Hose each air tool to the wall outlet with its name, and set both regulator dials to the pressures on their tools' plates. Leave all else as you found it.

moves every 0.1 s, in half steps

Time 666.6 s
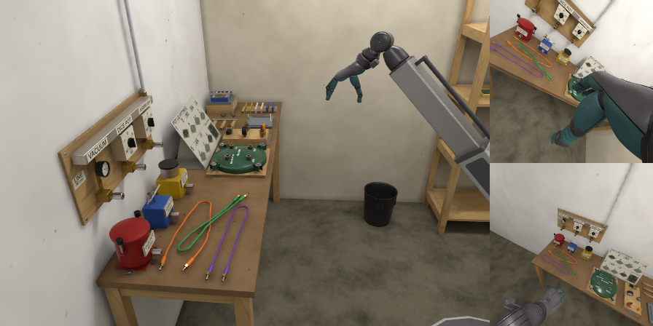C529 R585614575500600500405500532093t515490622i521603619m504605623r487605619l472601598e627581558

R499500502
R499498502
R497490501e500490500
R498478499e500478500
R500468500e500468500
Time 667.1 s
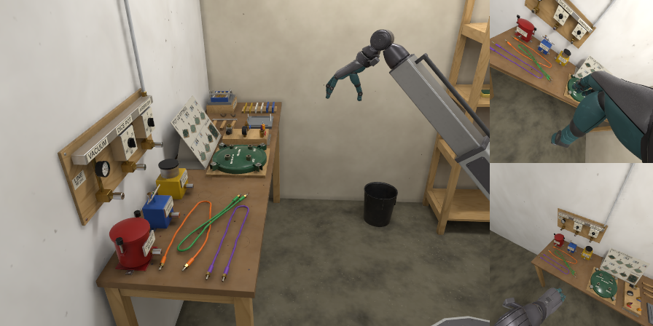C529 R585612575500600500405500532093t515490622i521603619m504605623r487605619l472601598e626578558

R499460502e500458500
R497452501e500452500
R497446501e503450499
R499448502e503452497
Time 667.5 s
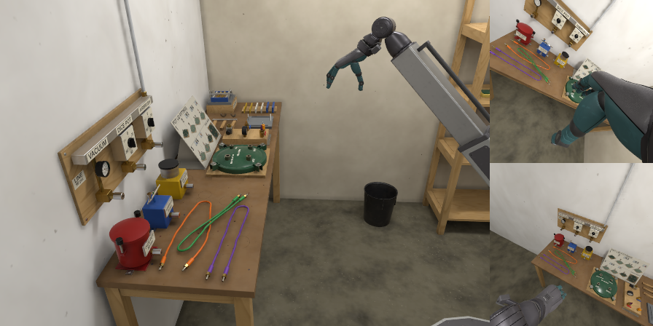C529 R585601575500600500405500533093t515490622i521603619m504605623r487605619l472601598e627568558

R499452502e503454499
R497454501e501456498
R497456501e500458500
R497456501e500458500
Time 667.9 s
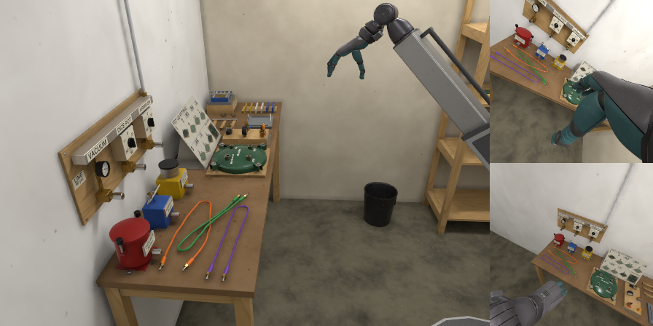C529 R585591575500600500405499533093t515490622i521603619m504605623r487605619l472601598e627558558

R497454501e503456499
R497454501e501454498
R497456501e500456500
R499454502e502456501
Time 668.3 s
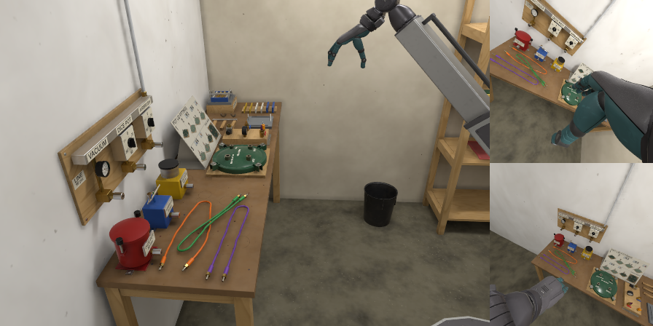C529 R585581575500600500405500533093t515490622i521603619m504605623r487605619l472601598e627548558

R499454502e503456499
R497454501e500456500
R497456503e500456500
R497454503e502456501
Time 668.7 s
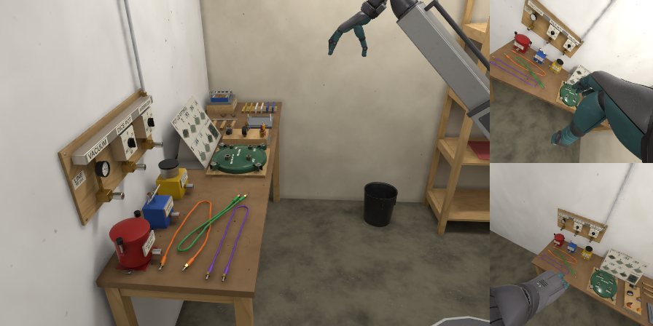C529 R585571575500600500405500533093t515490622i521603619m504605623r487605619l472601598e627538558

R497454501e500456500
R497460501e497458501
R499470502e499468502
R499482502
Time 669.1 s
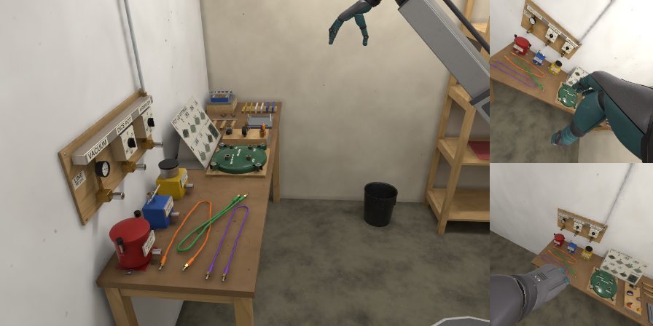C529 R585562575500600500405500532093t515490622i521603619m504605623r487605619l472601598e627529558

Re500492500
hold
hold
hold
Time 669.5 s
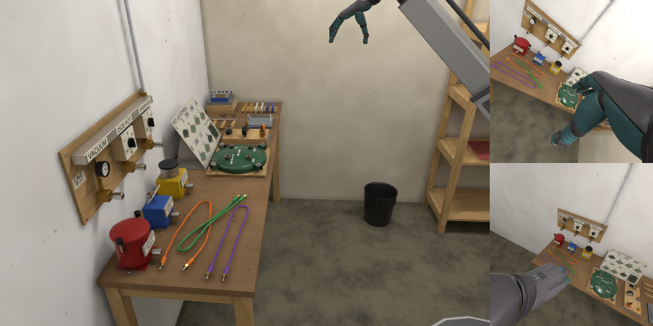C529 R585562575500600500405500532093t515490622i521603619m504605623r487605619l472601598e627528558

hold
hold
B503501501
B509503502
B516506502
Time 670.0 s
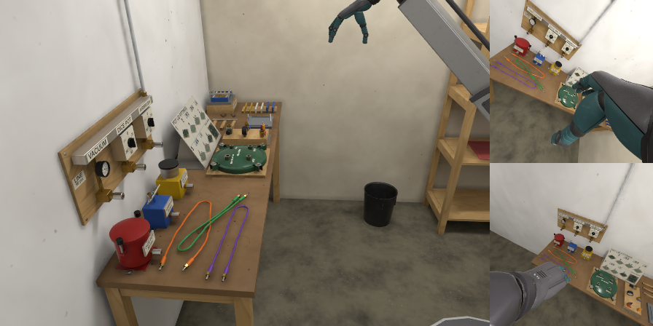C529 R584561575500600500405500532093t515490622i521603619m504605623r487605619l472601598e625528558

B522509503
B528511505
B534513506
B539515507
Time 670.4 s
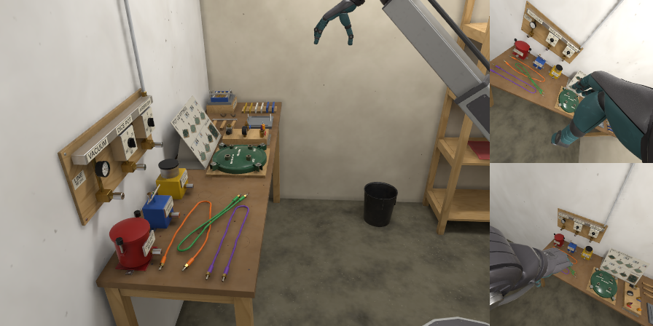C529 R569562572500600500405500531093t515490622i521603619m504605623r487605619l472601598e611528556

B544517508
B549518509
B553520509
B557522510
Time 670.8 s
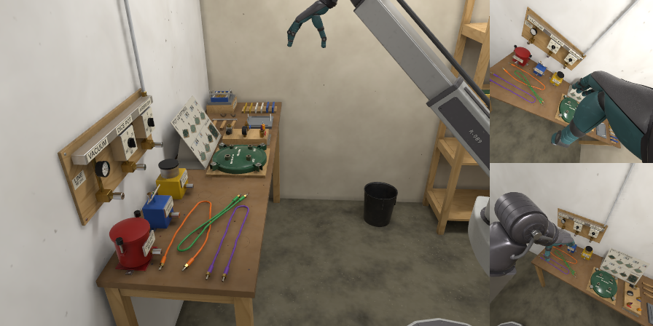C529 R545561567500600500404500529093t515490622i521603619m504605623r487605619l472601598e587528552

B560523511
B564524511
B565525511
B565526511
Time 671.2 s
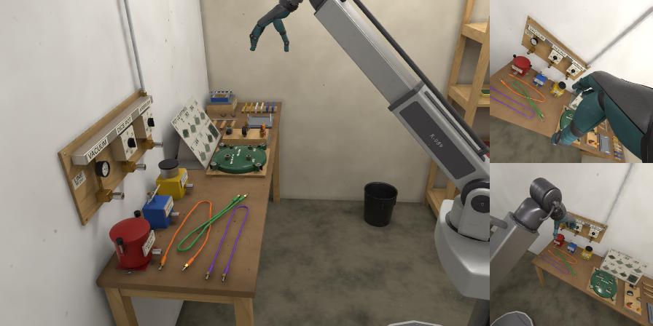C529 R512562559500600500403500525093t515490622i521603619m504605623r487605619l472601598e555528545

B566526512
B567526512
B567525512
B565525511
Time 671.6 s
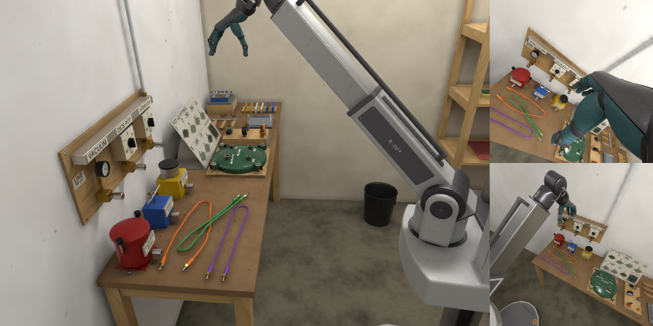C529 R478562550500600500402500522093t515490622i521603619m504605623r487605619l472601598e522528537

B563524511
B561524511
B558522510
B554521509
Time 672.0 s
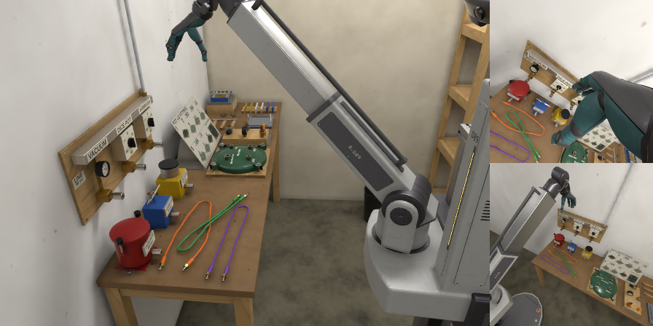C529 R447562540500600500402500519093t515490622i521603619m504605623r487605619l472601598e491528529

B550519509
B546518508
B540515507
B535513506
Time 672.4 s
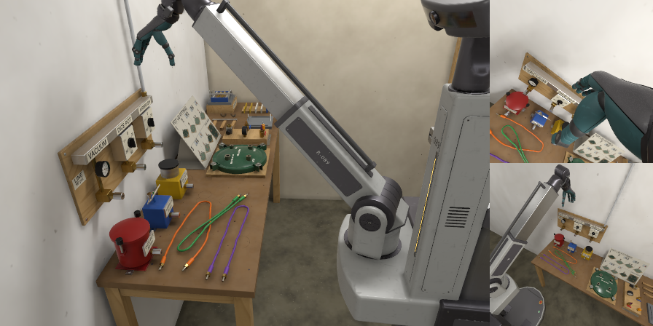C529 R424562532500600500401500516093t515490622i521603619m504605623r487605619l472601598e469528522

B530511505
B523509504
B517507503
B511504502
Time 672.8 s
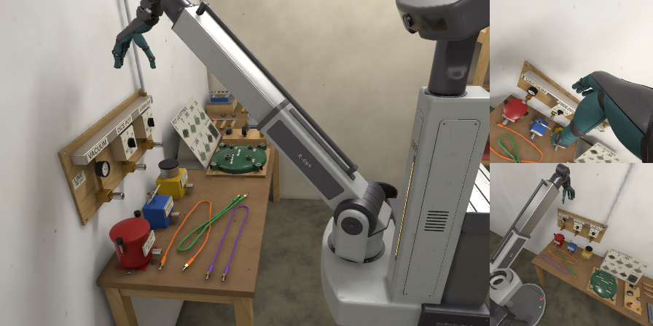C529 R412562527500600500401500515093t515490622i521603619m504605623r487605619l472601598e457528518

hold
hold
hold
hold
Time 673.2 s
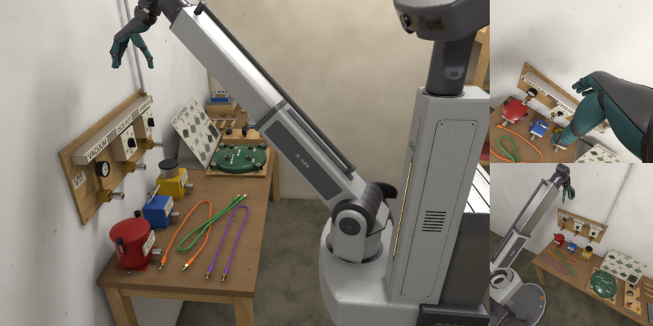C529 R412561527500600500401500515093t515490622i521603619m504605623r487605619l472601598e455528518

hold
hold
Ri499500500m500494501r500499500
Ri497500500m500474499r500482503l500494503
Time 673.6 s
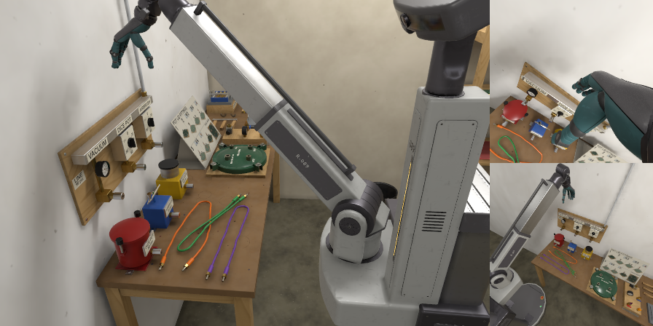C529 R411562527500600500401500515093t515490622i521603619m504605623r487605619l472601598e455528518

Ri495500500m501446484r501452496l501474507
Rm502441468r502437476l507445495
Ri497500500m502457466r503446462l509440475
Rr503470462l508457467
